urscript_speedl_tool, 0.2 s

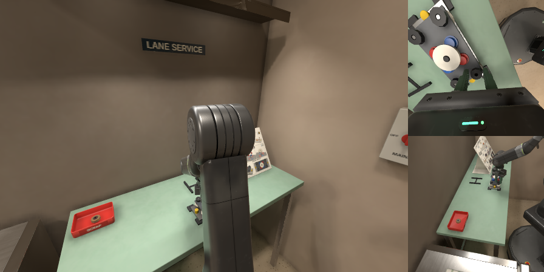R 5 546 557, 0 100 0, 10 0 -99, 33. Base. Camera 606, 0 35 94, 100 0 0

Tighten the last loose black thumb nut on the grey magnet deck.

speedl(in_tool([-0.001, 0.000, 0.002, -0.01, -0.01, -2.24]), a=5)
rq_move(179)
set_base([0.000, 0.000, 0.00])
